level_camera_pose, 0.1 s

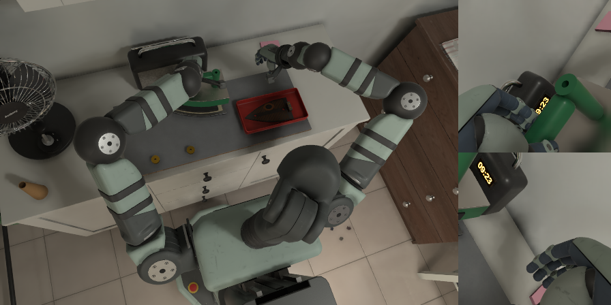R 194 836 578, 1 100 1, -52 0 86, 40, tips 13 13 104, 17 66 105, 4 66 105, -10 66 102. L -15 828 522, 9 100 3, 6 2 -100, 18, tips 14 -25 104, 15 -56 105, 4 -54 105, -11 -52 102. Base. Camera 1016, 9 94 32, 100 -10 0
R548709394501600501448500586040t500500500i500500500m500500500r500500500 L496707380509600503506502400018t500500500i500500500m500500500r500500500 B500500500

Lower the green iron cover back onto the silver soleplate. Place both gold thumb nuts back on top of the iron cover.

Rt501500500i500501500 L496708380509600503506503400002t501468484i502521492m500509497r500503499
